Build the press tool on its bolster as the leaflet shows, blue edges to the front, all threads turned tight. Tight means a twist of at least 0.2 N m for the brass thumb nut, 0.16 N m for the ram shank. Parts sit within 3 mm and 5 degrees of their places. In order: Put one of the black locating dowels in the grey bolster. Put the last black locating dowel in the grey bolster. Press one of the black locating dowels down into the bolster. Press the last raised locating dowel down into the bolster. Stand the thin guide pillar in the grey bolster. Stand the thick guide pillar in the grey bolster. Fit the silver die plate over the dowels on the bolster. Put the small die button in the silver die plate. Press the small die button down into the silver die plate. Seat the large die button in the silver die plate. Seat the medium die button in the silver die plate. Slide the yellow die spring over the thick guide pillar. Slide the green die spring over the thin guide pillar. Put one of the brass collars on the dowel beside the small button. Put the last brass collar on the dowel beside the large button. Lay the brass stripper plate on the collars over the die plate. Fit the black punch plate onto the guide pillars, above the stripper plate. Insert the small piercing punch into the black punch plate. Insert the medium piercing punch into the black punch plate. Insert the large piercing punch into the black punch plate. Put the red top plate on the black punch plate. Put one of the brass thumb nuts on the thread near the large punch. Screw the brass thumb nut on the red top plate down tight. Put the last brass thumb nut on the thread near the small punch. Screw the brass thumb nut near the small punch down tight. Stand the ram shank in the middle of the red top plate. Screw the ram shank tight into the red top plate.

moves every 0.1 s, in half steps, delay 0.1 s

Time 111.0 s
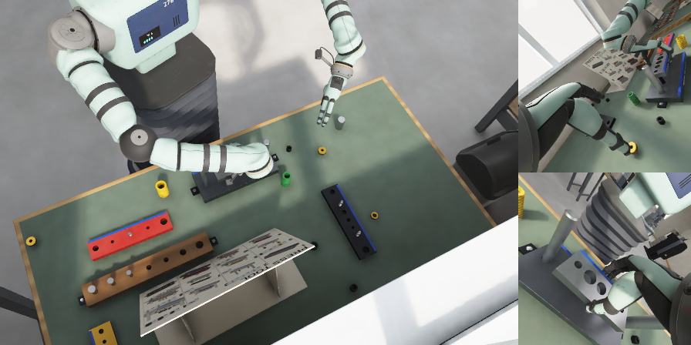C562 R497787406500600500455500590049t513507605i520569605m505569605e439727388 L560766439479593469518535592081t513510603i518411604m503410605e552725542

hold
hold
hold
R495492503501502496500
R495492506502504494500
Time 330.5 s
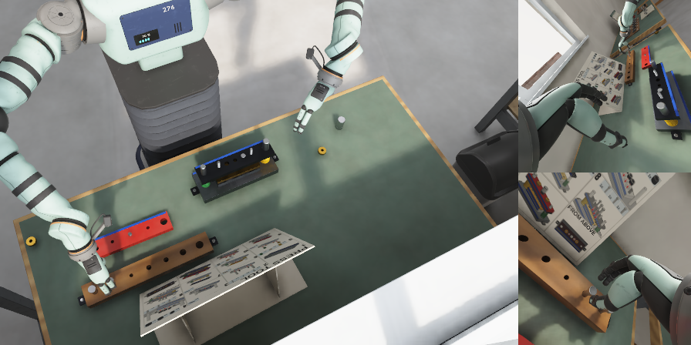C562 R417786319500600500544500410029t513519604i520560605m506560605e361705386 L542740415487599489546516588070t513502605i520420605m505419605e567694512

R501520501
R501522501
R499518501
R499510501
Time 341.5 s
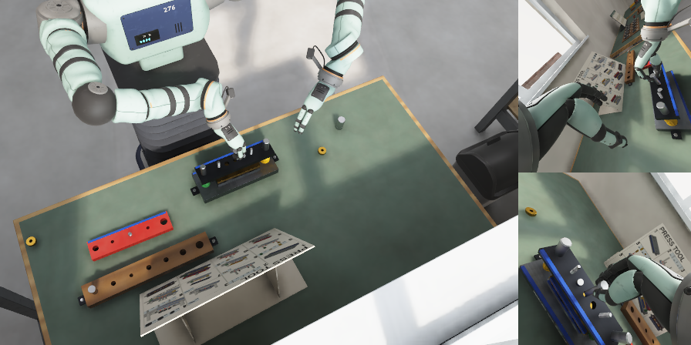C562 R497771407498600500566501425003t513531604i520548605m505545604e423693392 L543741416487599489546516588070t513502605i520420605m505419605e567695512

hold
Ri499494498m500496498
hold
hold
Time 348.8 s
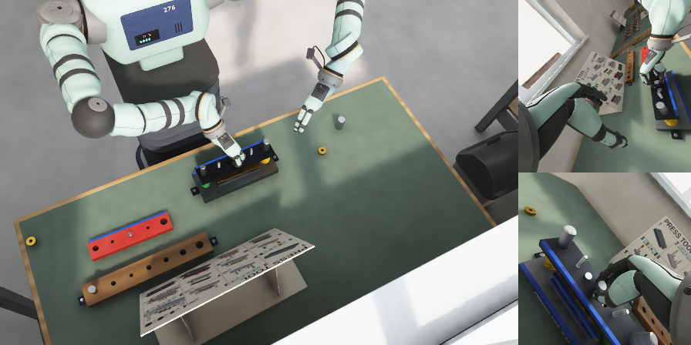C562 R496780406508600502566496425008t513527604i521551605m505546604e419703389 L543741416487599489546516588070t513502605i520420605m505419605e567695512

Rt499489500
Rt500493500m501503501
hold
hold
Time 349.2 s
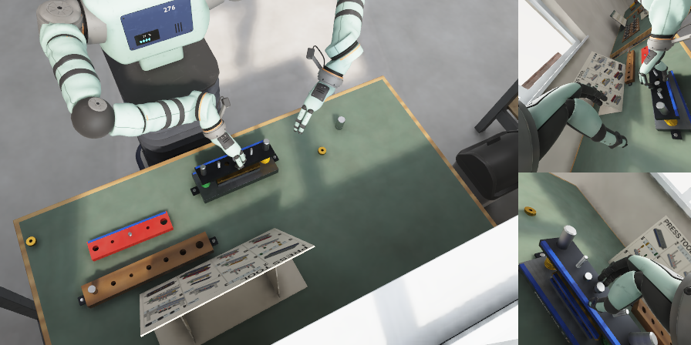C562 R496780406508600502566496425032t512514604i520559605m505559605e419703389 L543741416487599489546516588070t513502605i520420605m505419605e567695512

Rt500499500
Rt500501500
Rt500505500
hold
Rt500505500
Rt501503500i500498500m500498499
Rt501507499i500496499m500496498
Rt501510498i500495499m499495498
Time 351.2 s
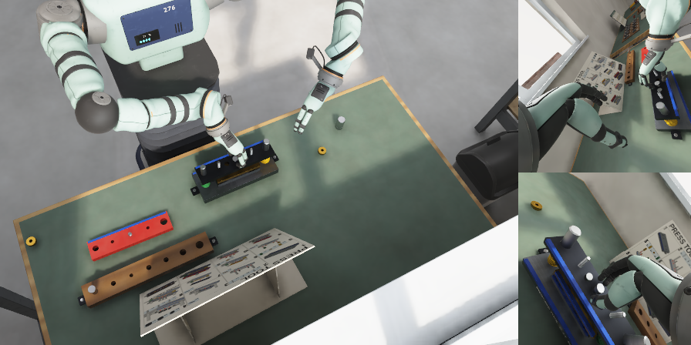C562 R496779406500600500569500427027t513519605i520560605m505559605e422700390 L542741416487599489546516588070t513502605i520420605m505419605e567695512

Rt500505500i500495500m500495500
Rt500505500i500495500m500495500
Rt500505500i500495500m500495500
Rt500504500i500495500m500495500
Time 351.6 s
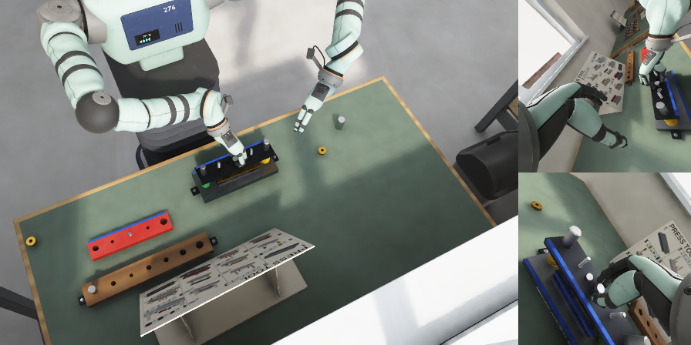C562 R497779406500600500569500427018t513524605i520555605m505555605e422700390 L543741416487599489546516588070t513502605i520420605m505419605e567695512

Rt500505500i500495500m500495500
Rt500505500i500495500m500494500
Rt500501499i500499499m500499499
Rt500505498i500498499m500497498
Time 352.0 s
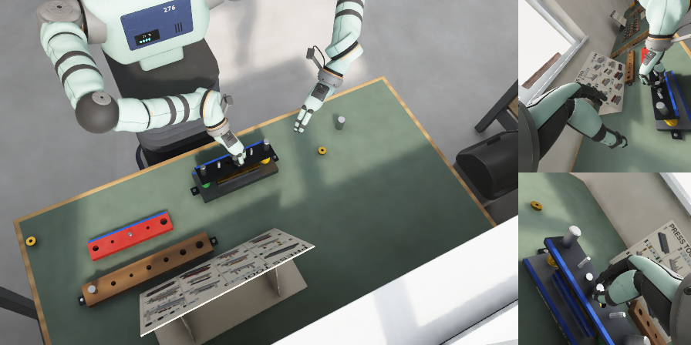C562 R497779406500600500569500427012t513526605i520551606m506551606e422700390 L543741416487599489546516588070t513502605i520420605m505419605e567695512

Rt501510496i499496498m500496497
Rt501512497i499495499m500495498
hold
Ri499495498m499495498
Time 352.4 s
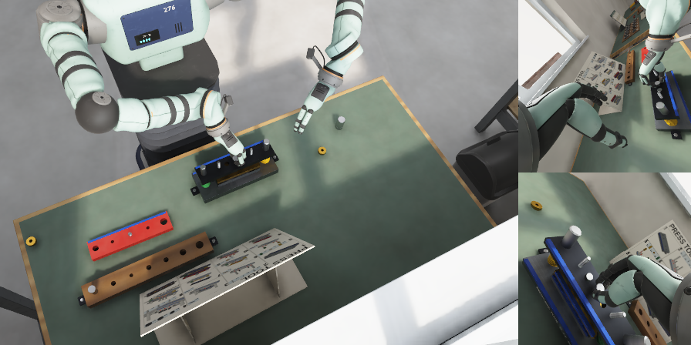C562 R497779406500600500569500427010t513528604i520551605m506551605e422700390 L543741416487599489546516588070t513502605i520420605m505419605e567695512

hold
hold
hold
hold
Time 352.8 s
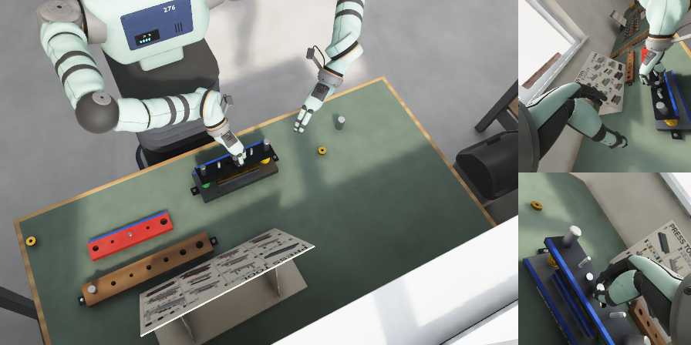C562 R497779406500600500569500427010t513528605i520550605m505551605e422700390 L543741416487599489546516588070t513502605i520420605m505419605e567695512

Rt500508497m500496498
Rt500506498i499496499
Rm500497499
Rt500507498
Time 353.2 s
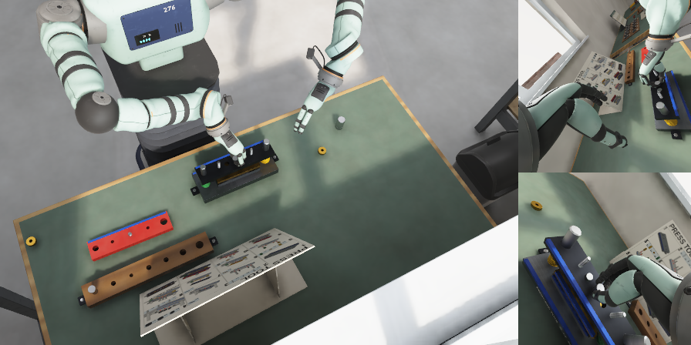C562 R497779406500600500569500427010t513527604i520550605m505550605e422700390 L543741416487599489546516588070t513502605i520420605m505419605e567695512

hold
R497494500
R496494502499500499500
R496494504490500496500
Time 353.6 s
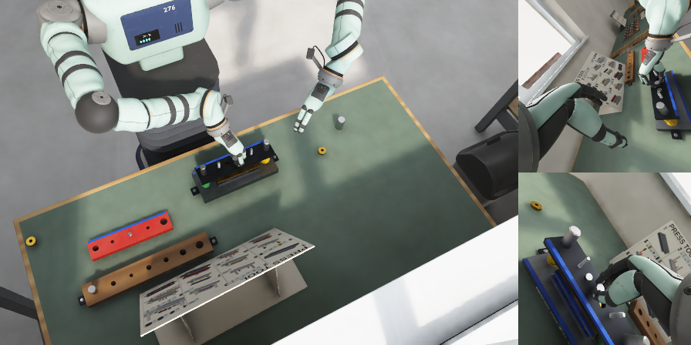C562 R497778406500600500569500427010t513527604i520550605m505551605e422700390 L543741416487599489546516588070t513502605i520420605m505419605e567695512

R498496506484500494500
R498496506490500496500e512496508
hold
R496500502
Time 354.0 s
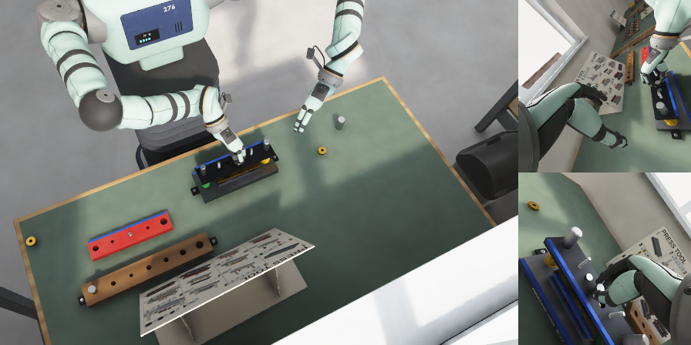C562 R497778407503600492569492428010t513527604i520550605m505551605e424700391 L543740416487599489546516588070t513502605i520420605m505419605e567694512

R496506502
R497504500
R497504500
hold
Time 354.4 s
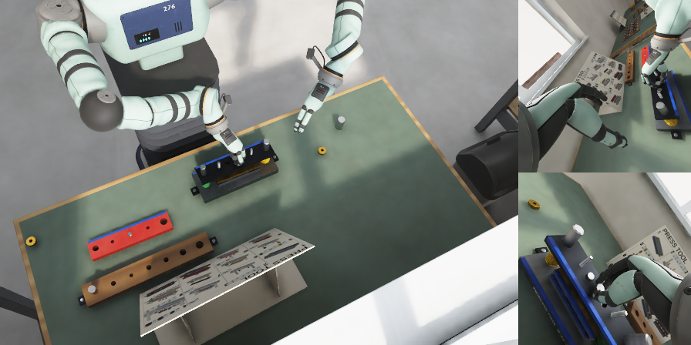C562 R496779407503600493569493428010t513527604i520550605m505551605e424700392 L543741416487599489546516588070t513502605i520420605m505419605e567694512

hold
Rt500508498m500496499
Rm500495498
Rt501510497i499495499
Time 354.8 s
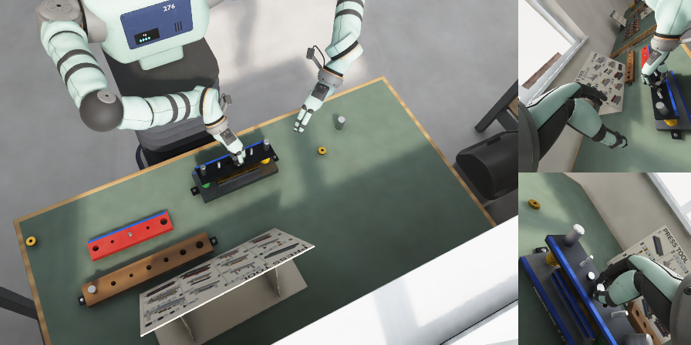C562 R496780407503600493569493428010t512528604i520550605m505551606e424700392 L543741416487599489546516588070t513502605i520420605m505419605e567694512

hold
hold
Ri499494498
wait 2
Rt500505499i499497499m500497499
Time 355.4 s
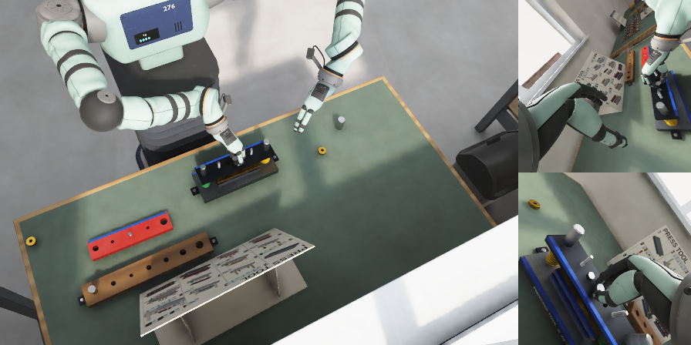C562 R496780407503600493569493428010t513528604i520550605m505551605e424700392 L543741416487599489546516588070t513502605i520420605m505419605e567694512

Rt500501500i500501500m500499500
Rt500499500m500501500
Rt500498500i500502500m500502500
Rt500497500i500502500m500502500
Rt500496500i500503500m500503500
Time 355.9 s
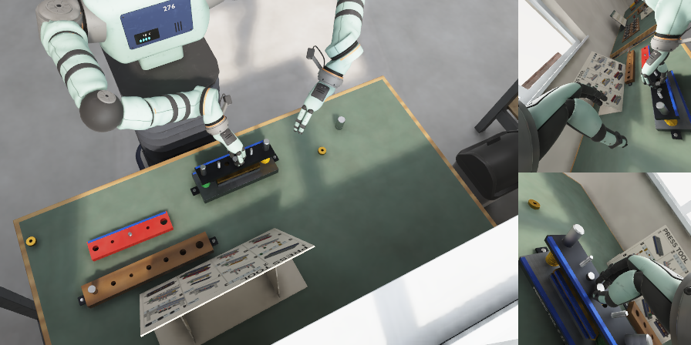C562 R496780407503600493569493428012t513527604i520552606m505552606e424700392 L543741416487599489546516588070t513502605i520420605m505419605e567694512

Rt500489500i500509499m500508499
Rt500487500m500508499
Rt500487500i500506500
Rt500489500
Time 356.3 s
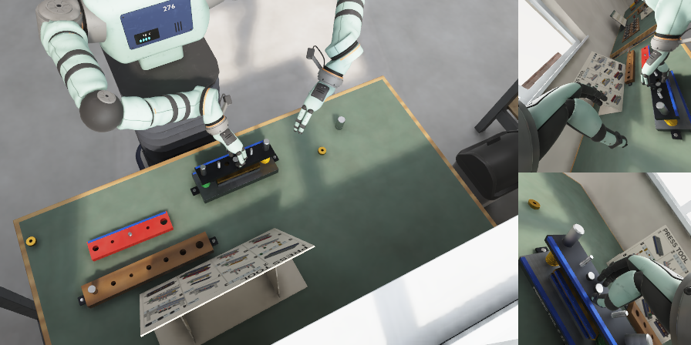C562 R496780407503600493569493428026t513521604i520560605m505559605e424700391 L543741416487599489546516588070t513502605i520420605m505419605e567694512

R497490500
R497472500499502499500
R493446496t500503501
R484422488501504501500t500506501
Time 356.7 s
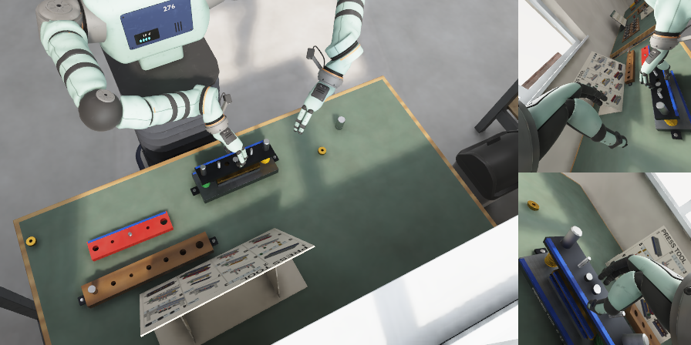C562 R496777407503600492568492427038t512511604i520562605m505562605e424699391 L543741416487599489546516588070t513502605i520420605m505419605e567694512

R467418471501506501500
R449436452501506501500
R434464436501506501500
R423490424501506501500e409490476
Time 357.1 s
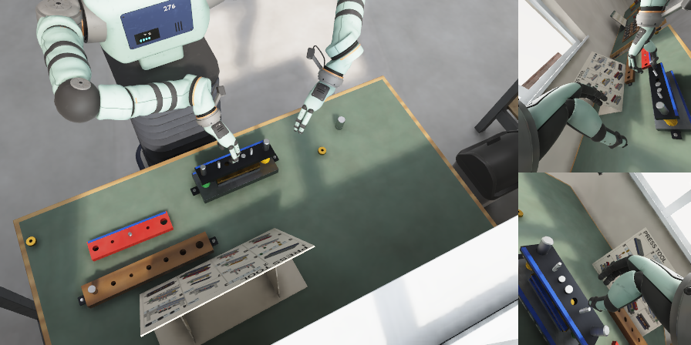C562 R492763402503600493566493425033t513516605i520562605m505562605e413687389 L543741416487599489546516588070t513502605i520420605m505419605e567694512

R417508419501506501500e408502480
R415514417501508501500e407510485
R417514419501508501500e407514490
R418514420501508501500e415514497
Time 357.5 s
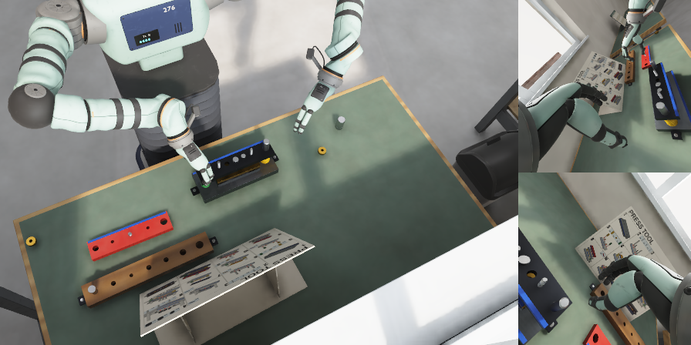C562 R472763382502600495562495421032t513517605i520562605m505562605e392687384 L542741415487599489546516588070t513502605i520420605m505419605e567694512

R417516419501508501500e418514502
R417516419501506499500e424512508
R417516419501506499500e434508511
R417516419501508501500e444508512
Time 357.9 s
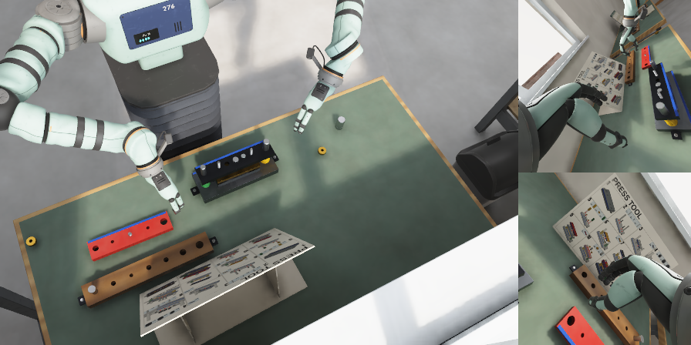C562 R455766364501600496558496418032t513517605i520562605m505562605e373690384 L542740416487599489546516588070t513502605i520420605m505419605e567694512

R417514419501508501500e451506513
R418514420501506501500e460504512
R420516421501506501500e471508509
R418514420500508500500e478508507
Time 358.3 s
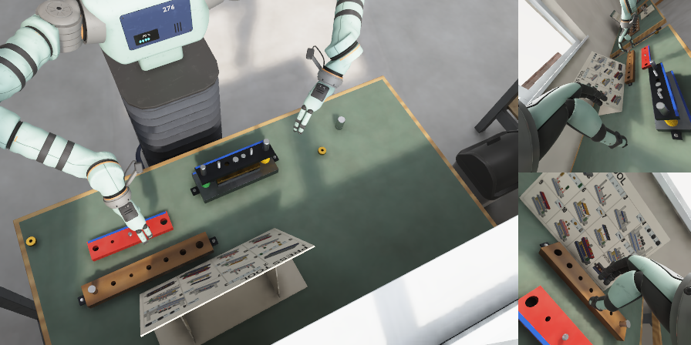C562 R436771345501600498553498415032t513517605i520562605m505562605e362691387 L542741415487599489546516588070t513502605i520420605m505419605e567694512

R418514420500508500500
R418516420501506501500
R421514423500506500500
R429514429500506500500
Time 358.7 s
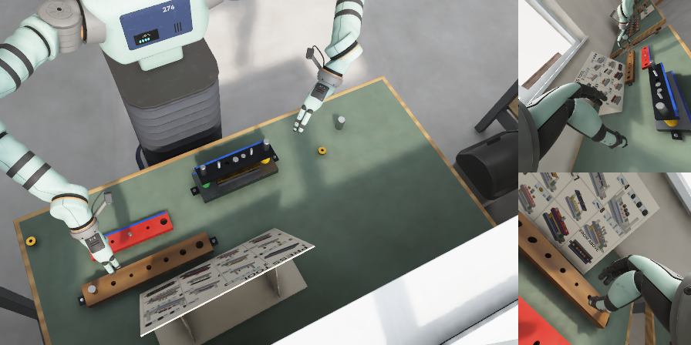C562 R418775327500600500549500413032t513517605i520562605m505562605e358693388 L542740416487599489546516588070t513502605i520420605m505419605e567694512

R444524445500506500500
R465536467
R484540485499502501500
R494532498
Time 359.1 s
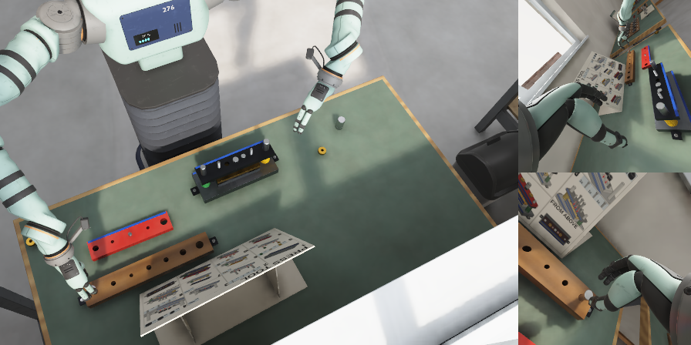C562 R406781314501600500545500411032t513517605i520562605m505562605e359700387 L542740415487599489546516588070t513502605i520420605m505419605e567694512

R499518501
R500506503
hold
hold
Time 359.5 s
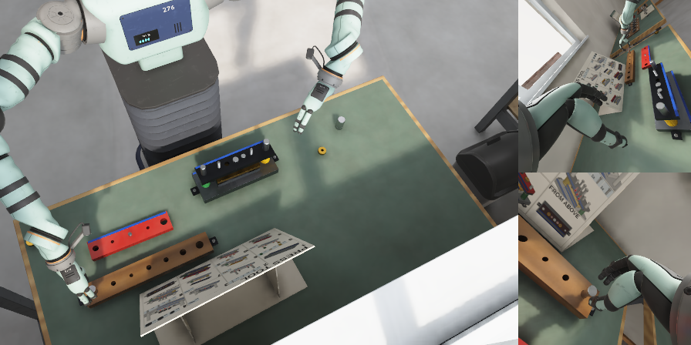C562 R405786314500600500545500410032t513517605i520562605m505562605e360703386 L542740415487599489546516588070t513502605i520420605m505419605e567694512

hold
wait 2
R502496504
hold
hold
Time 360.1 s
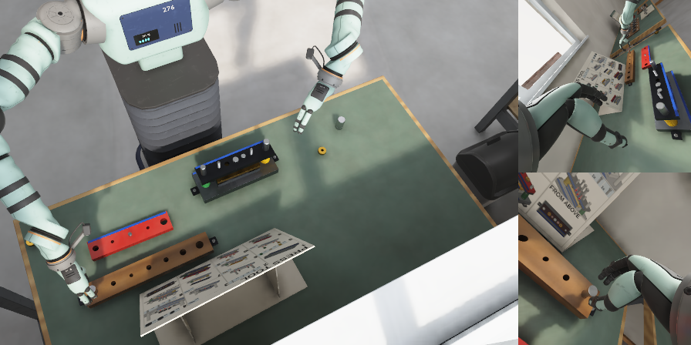C562 R406786314500600500545500410032t513517605i520562605m505562605e360703386 L542740415487599489546516588070t513502605i520420605m505419605e567694512

hold
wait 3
R500508503
R500518503
R499520501
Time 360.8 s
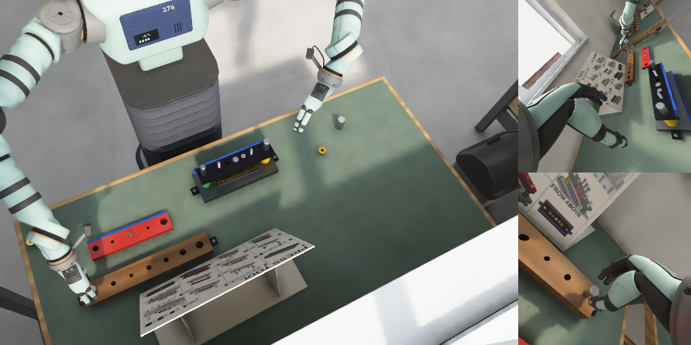C562 R406788314500600500545500411032t513517605i520562605m505562605e360704386 L542740416487599489546516588070t513502605i520420605m505419605e567694512

R499518501501500501500
R500510503
R500500503
hold
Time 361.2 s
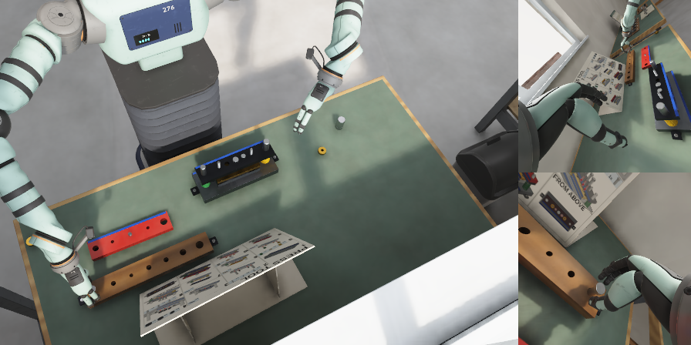C562 R406792314500600501545501410032t513517605i520562605m505562605e362707386 L542740416487599489546516588070t513502605i520420605m505419605e567694512

hold
Rt500506500i500495500m500496500
hold
Rt500506500i500494500m500496500
Rt500506500i500494500m500496500
Ri500494500m500496500
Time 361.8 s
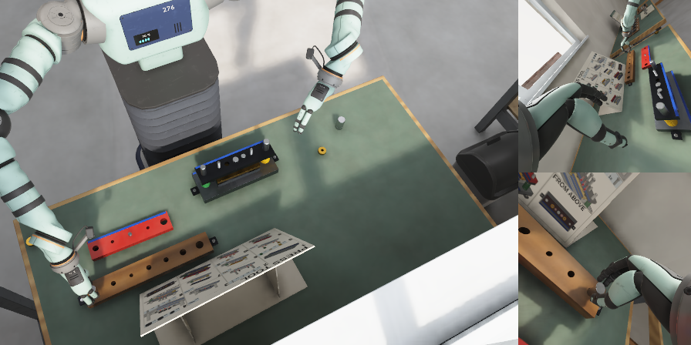C562 R406791314500600501545501410021t513523605i520556606m505558605e362707386 L542740415487599489546516588070t513502605i520420605m505419605e567694512

Rt500505500i500494500m500496501
Rt500501499i500498499m500496500
Ri500500499m500495500
Rm500494499
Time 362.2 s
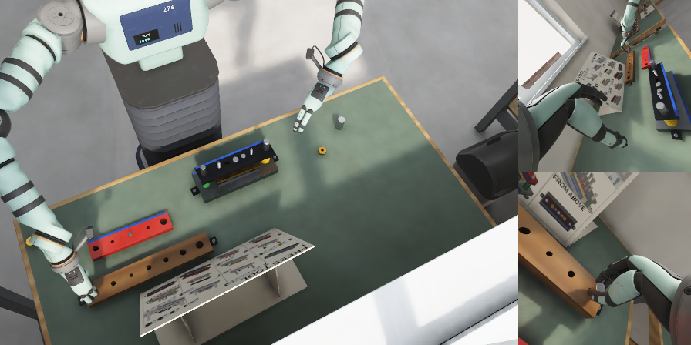C562 R406791314500600501545501410015t512525605i521552606m505554606e362707386 L542740416487599489546516588070t513502605i520420605m505419605e567694512

Rt501506499i499497500m500499499
Rt501511498i499495500m500499499
Rt500509498
Rt500508498i499495499m500497499
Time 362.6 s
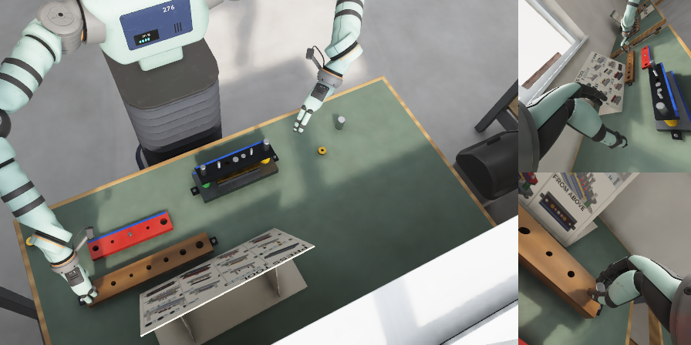C562 R406791314500600501545501410013t513526605i520552606m505553605e362707386 L542740415487599489546516588070t513502605i520420605m505419605e567694512

Rt500508498i499494498m500496498
Rt501508498
Ri499495498
hold
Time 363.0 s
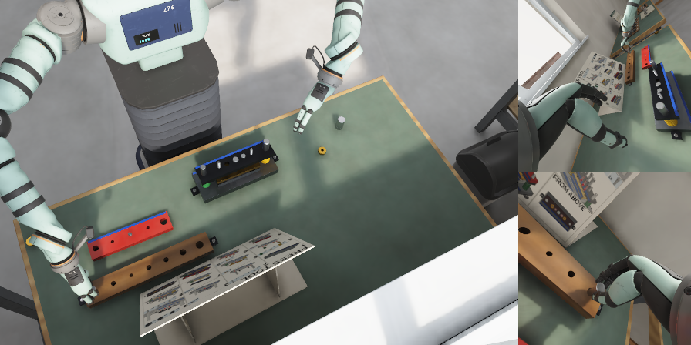C562 R406791314500600501545501410013t512526605i520551606m505552605e362707386 L542740415487599489546516588070t513502605i520420605m505419605e567694512

R500488503
R500470503e500480500
R502446504
R505422510
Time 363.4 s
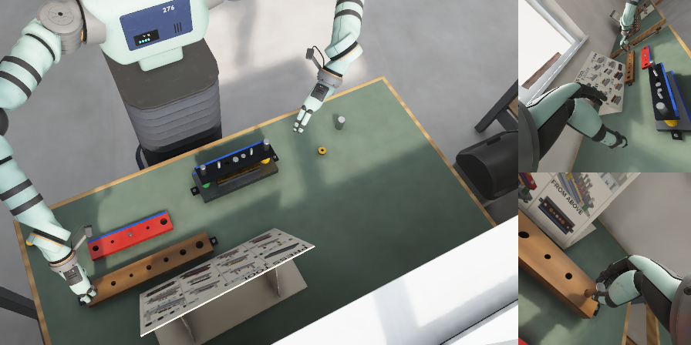C562 R406787314500600501545501411013t512526605i520552605m505552605e362704386 L542741415487599489546516588070t513502605i520420605m505419605e567695512

R516406522t501510498
R534404540t501511497i499494498
R555420559t501512496m500495498
R570444575
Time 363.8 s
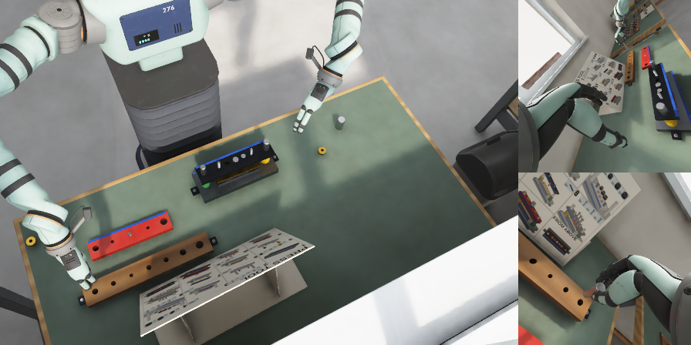C562 R411768320500600500545500410013t512526605i520551605m505553605e357692389 L542740416487599489546516588070t513502605i520420605m505419605e567695512

R579466586e516464503
R582480588t502511497e528474495
R584484590501500499500e535484491
R582486588e542486489
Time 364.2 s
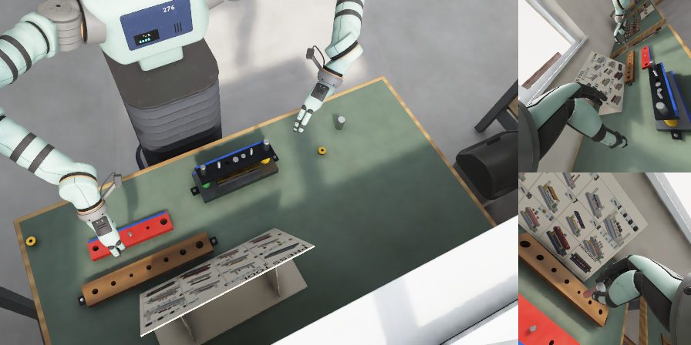C562 R429762338500600500544500410013t512527604i520551605m505553605e359684390 L542740415487599489546516588070t513502605i520420605m505419605e567695512

R581486590503500500500e550484488
R581486590e559484488
R582486588e569484489
R582486588501500499500e577484491
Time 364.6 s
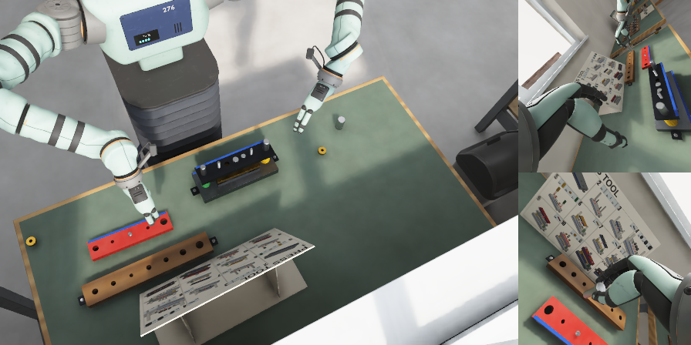C562 R447759358500600501544501410013t512526604i520551605m505553605e370680388 L542740416487599489546516588070t513502605i520420605m505419605e567695512

R581486587e583484496
R581484587
R579486589
R579484589501500499500
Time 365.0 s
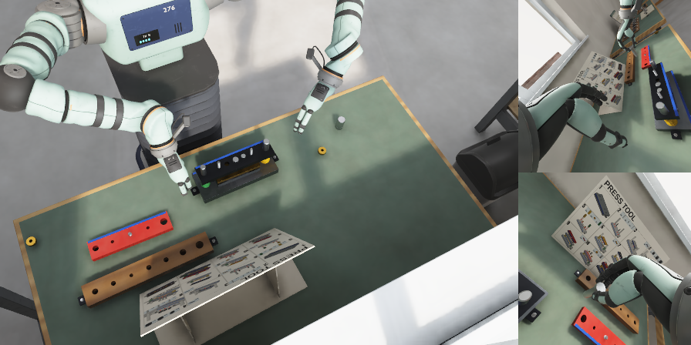C562 R466757377500600501544501410013t512526604i520551605m505553605e388676387 L542741416487599489546516588070t513502605i520420605m505419605e567695512

R578486587
R576488583
R567500572
R550520558
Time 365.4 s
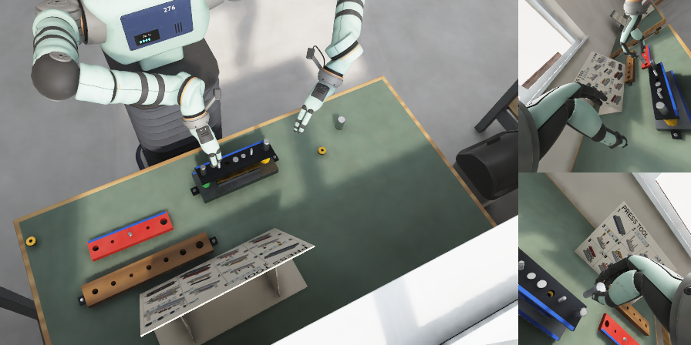C562 R484755396500600502544501410013t512526604i520551605m505553605e410673393 L543741416487599489546516588070t513502605i520420605m505419605e567695512

R532536539501500499500
R516548522
R505546510
R497534503
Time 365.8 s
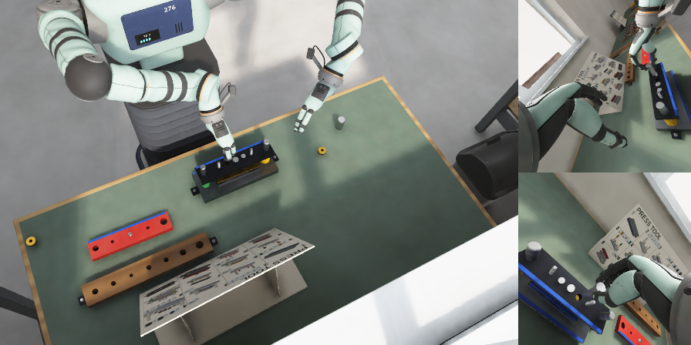C562 R491764403500600502544502410013t512526604i520551605m505553605e423678396 L543741416487599489546516588070t513502605i520420605m505419605e567695512

R496518502t501509498m500496499
Rt501507498m500497499
R499498501
hold
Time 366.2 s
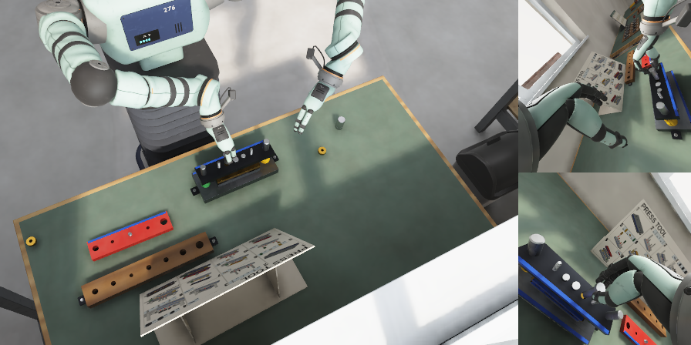C562 R491768404501600502544502410013t512526605i520551605m505553605e425682396 L543741416487599489546516588070t513502605i520420605m505419605e567695512

Rt502508498
hold
hold
R493496499
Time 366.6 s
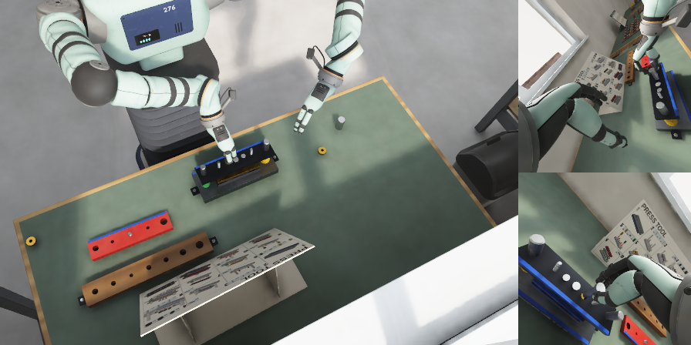C562 R491768404501600502544502410013t513526605i520551605m505552605e425682396 L543741416487599489546516588070t513502605i520420605m505419605e567695512

hold
hold
R497498500
hold
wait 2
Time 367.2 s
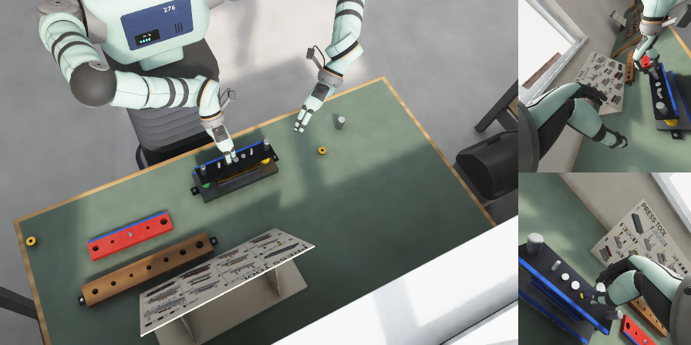C562 R490768403501600502544502410013t513526605i520551605m505552605e424682395 L543741416487599489546516588070t513502605i520420605m505419605e567695512

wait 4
R499502501
R499506501e506502502
R496508502
R496508502
hold
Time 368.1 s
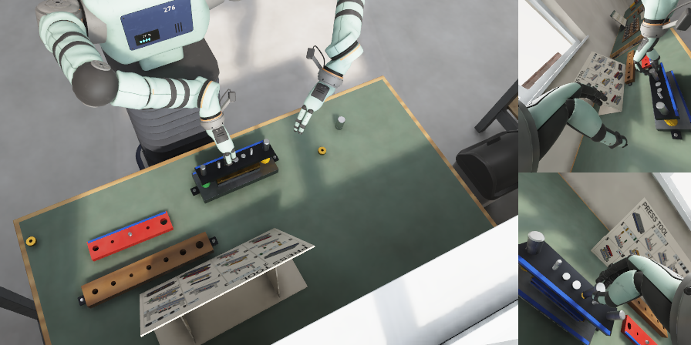C562 R491770403501600502544502410013t513526605i520551605m505552605e425682396 L543741416487599489546516588070t513502605i520420605m505419605e567695512

hold
hold
Rt501510497
Rt501511497i499494498
Rm500496499
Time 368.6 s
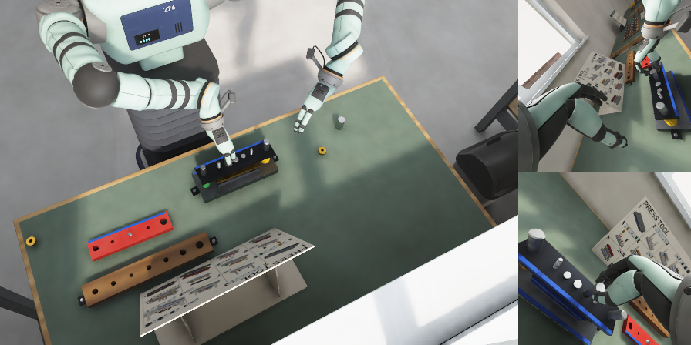C562 R490771403501600502544502410013t513526605i520551605m505552605e425683396 L543741416487599489546516588070t513502605i520420605m505419605e567695512

R497498500t501511497
hold
hold
hold
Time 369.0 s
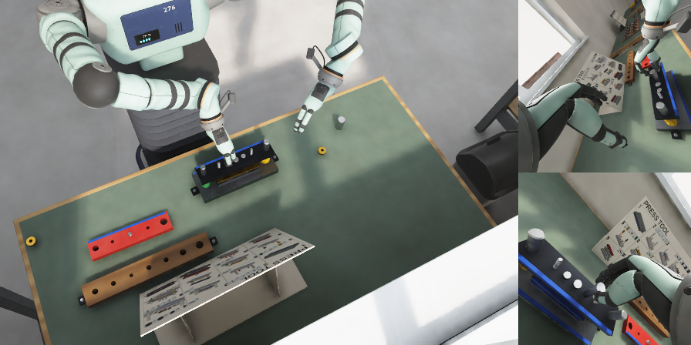C562 R491771403501600502544502410013t512526604i521551605m505553606e425683396 L543741416487599489546516588070t513502605i520420605m505419605e567695512

hold
hold
R498502506494500500500
R498508509490500499500
R498518506490500499500
